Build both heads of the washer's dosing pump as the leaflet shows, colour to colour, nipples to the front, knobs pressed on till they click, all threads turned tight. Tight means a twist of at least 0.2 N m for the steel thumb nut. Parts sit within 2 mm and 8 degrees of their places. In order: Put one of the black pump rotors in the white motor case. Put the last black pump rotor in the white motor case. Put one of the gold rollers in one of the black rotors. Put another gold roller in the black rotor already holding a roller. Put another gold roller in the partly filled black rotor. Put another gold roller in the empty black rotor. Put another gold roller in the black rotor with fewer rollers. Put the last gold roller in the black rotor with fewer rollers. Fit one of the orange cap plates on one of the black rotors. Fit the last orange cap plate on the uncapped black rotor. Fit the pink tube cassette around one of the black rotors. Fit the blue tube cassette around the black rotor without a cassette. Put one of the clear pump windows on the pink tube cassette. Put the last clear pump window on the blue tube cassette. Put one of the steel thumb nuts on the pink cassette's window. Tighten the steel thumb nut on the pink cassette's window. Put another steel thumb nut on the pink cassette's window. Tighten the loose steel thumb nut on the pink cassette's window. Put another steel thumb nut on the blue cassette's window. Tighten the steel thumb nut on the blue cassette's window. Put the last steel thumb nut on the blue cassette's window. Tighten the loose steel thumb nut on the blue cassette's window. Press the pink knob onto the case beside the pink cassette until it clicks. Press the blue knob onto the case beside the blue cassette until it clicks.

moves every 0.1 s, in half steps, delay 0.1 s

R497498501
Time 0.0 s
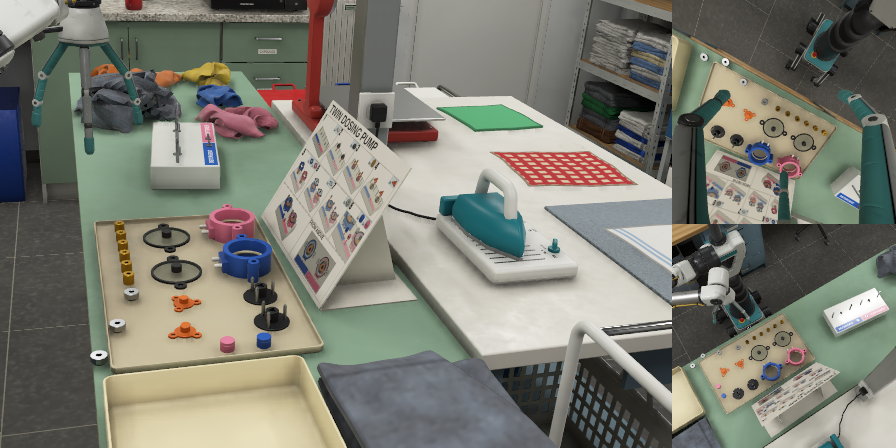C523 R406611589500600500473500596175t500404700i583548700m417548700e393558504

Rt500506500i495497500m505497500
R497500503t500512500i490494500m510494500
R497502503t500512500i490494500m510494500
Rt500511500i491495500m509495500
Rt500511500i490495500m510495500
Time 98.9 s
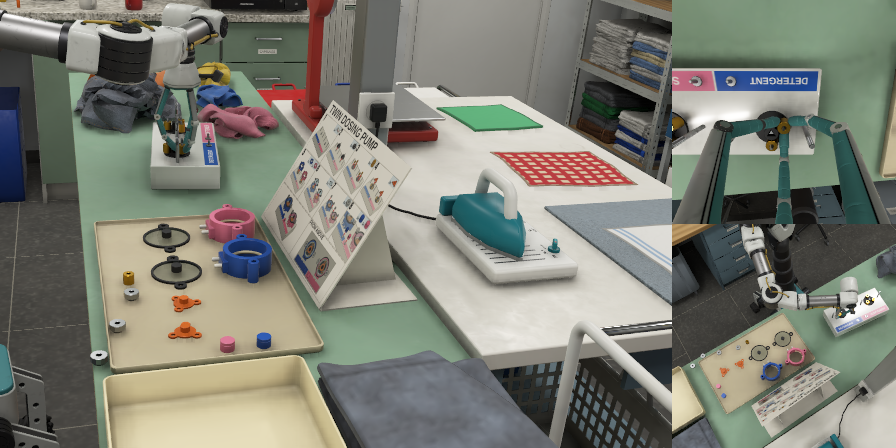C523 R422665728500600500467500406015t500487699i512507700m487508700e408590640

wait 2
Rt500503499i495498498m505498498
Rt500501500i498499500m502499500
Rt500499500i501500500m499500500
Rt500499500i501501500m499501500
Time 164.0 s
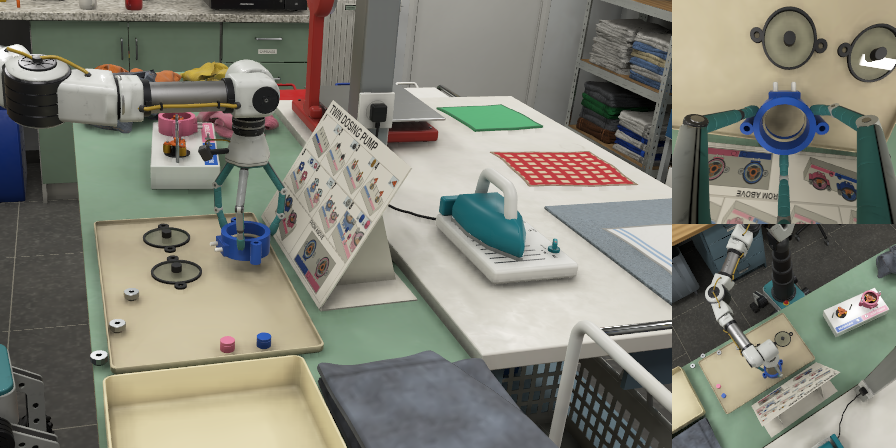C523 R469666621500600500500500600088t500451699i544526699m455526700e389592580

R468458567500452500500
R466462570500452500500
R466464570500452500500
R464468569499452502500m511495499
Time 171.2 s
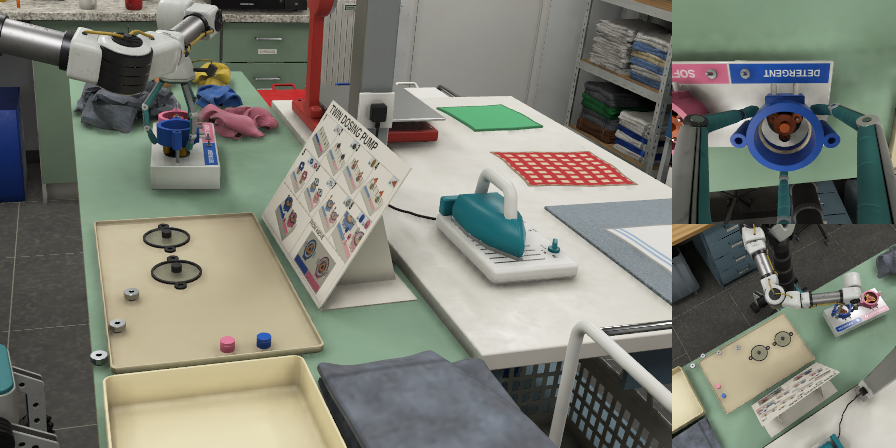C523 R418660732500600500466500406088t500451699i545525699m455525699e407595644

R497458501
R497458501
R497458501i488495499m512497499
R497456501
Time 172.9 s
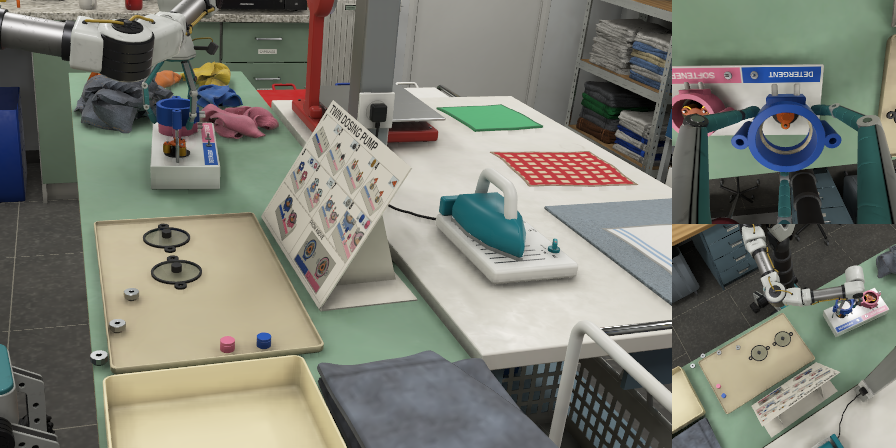C523 R418651733500600500465500406088t500452699i545527699m456527699e408591645

R497512501
hold
hold
hold
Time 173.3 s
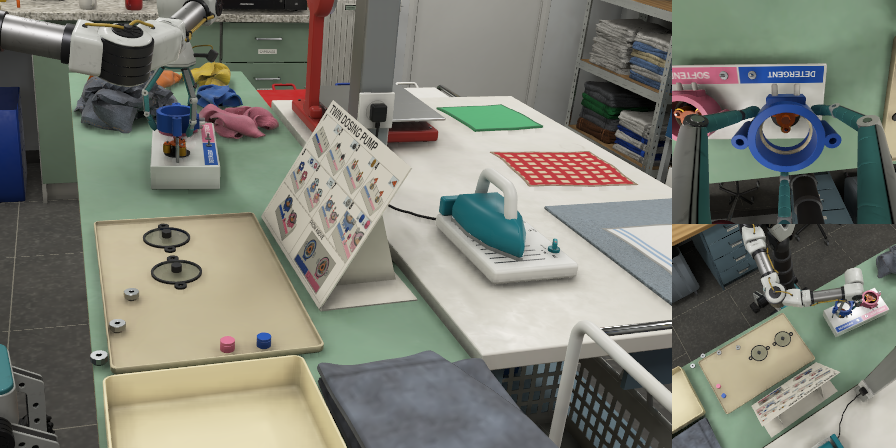C523 R418654733500600500465500406088t500452699i545527699m456527699e408592645

R497498501
R497500501
R497504501
R496504500t500504500m512496499
R496504500
R497504501
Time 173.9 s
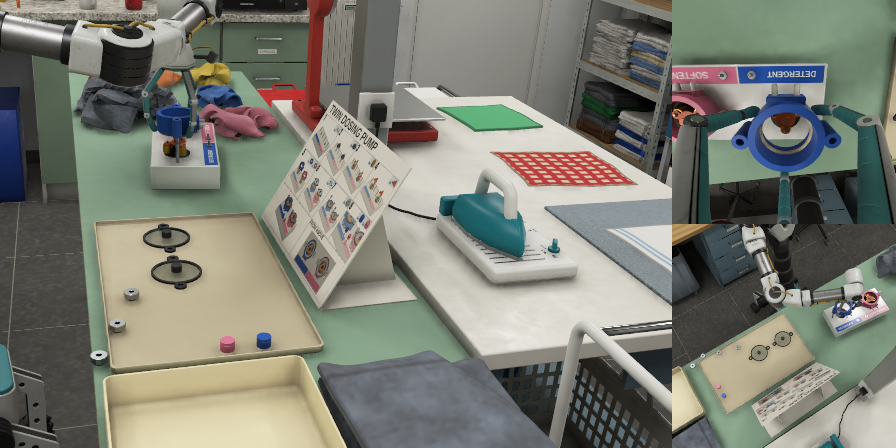C523 R418655733500600500465500406088t500452699i545526699m456527699e408592645

hold
hold
hold
hold
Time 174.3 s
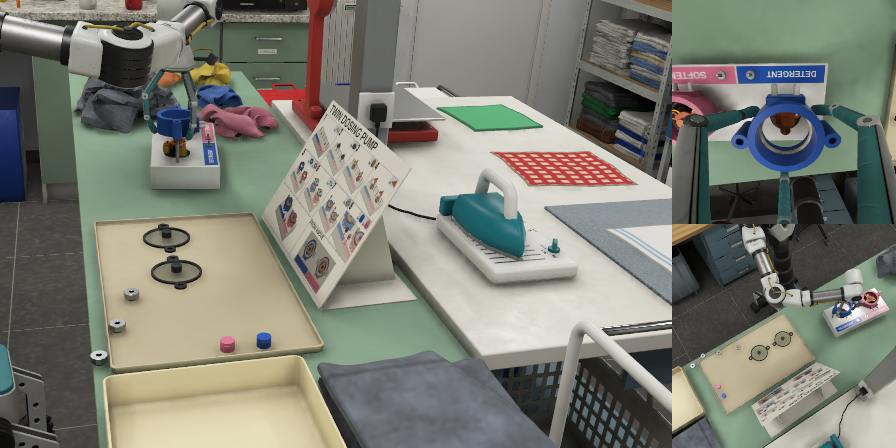C523 R418656733500600500465500406088t500452699i545526699m456527699e408593645

R496504500
R496512500
R497520501
R497522501
R497520501
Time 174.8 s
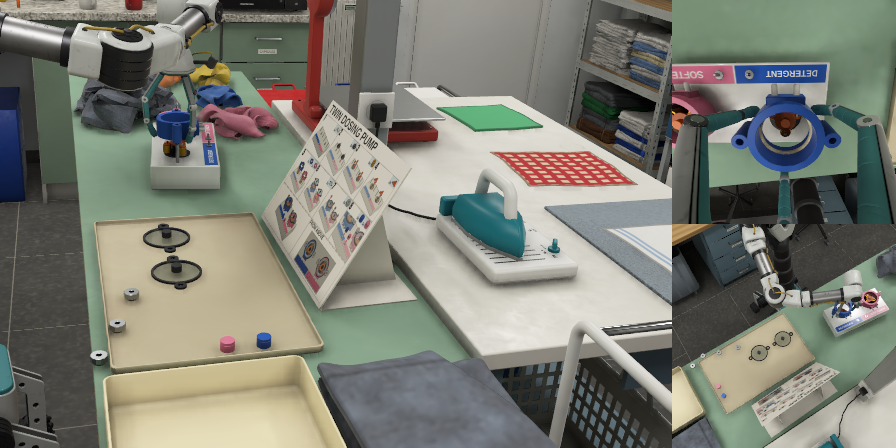C523 R418659733500600500465500406088t500452699i545526699m456527699e407594645

R497518501
R497512501
R497510501
R497506501
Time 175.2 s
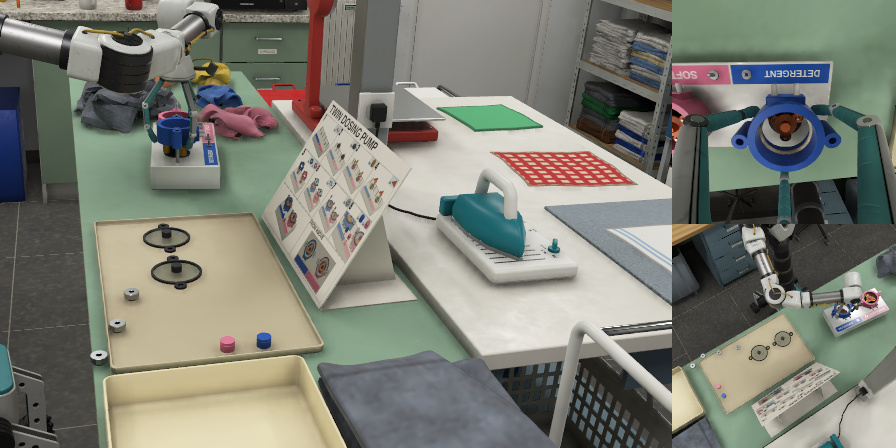C523 R418662733500600500465500406088t500452699i545526699m456527699e407595645

R497506501
hold
hold
hold
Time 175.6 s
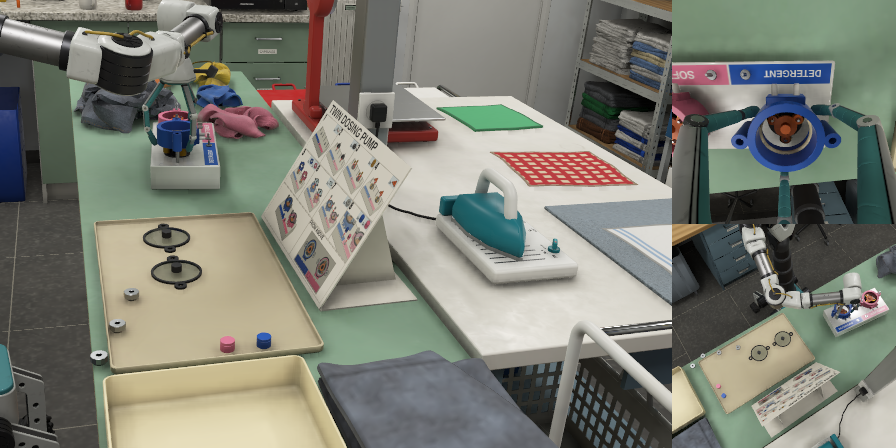C523 R418663733500600500465500406088t500452699i545526699m456527699e407596645

hold
R497504501
R496512502
R496518500
R495518501
R497516501
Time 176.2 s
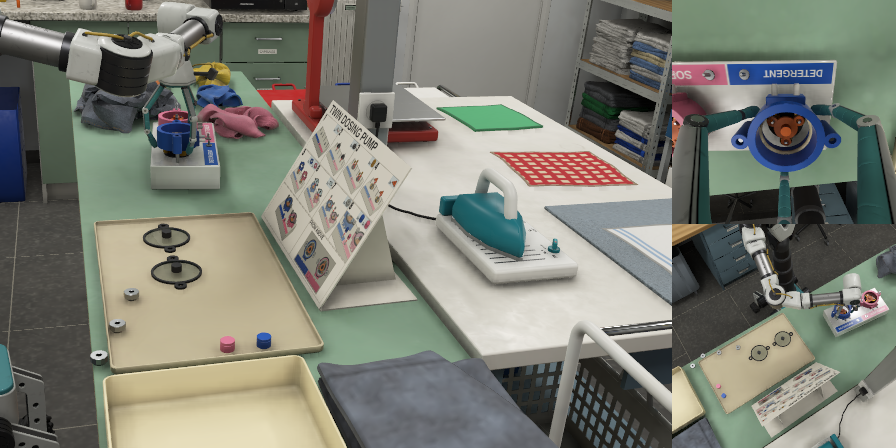C523 R418665733500600500465500406088t500452699i545526699m456527699e407597644

R497514501i487496499m514496499
R497510501
R497506501m513497499
R497502501
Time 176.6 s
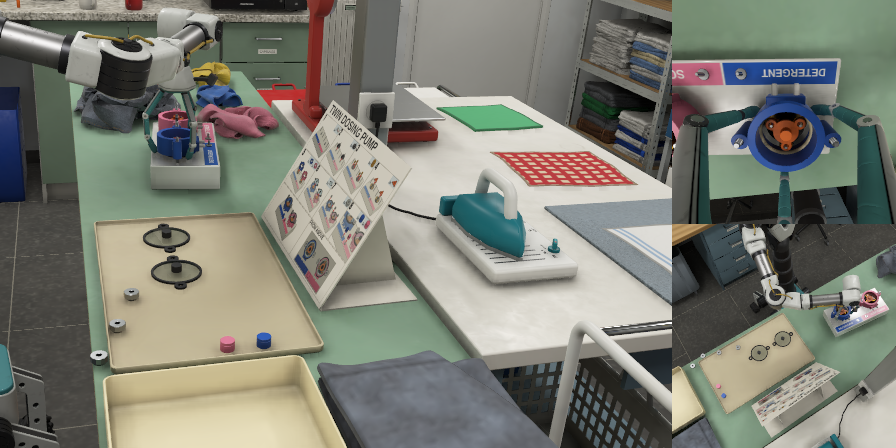C523 R418668733500600500465500406088t500452699i545526699m456527699e406598644

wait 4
R497498501t500502500i493498500m506498500
Rt500501500i500500501m500500501
Rt500499500i501501500m499501500
Rt500498500i501501500m499501500
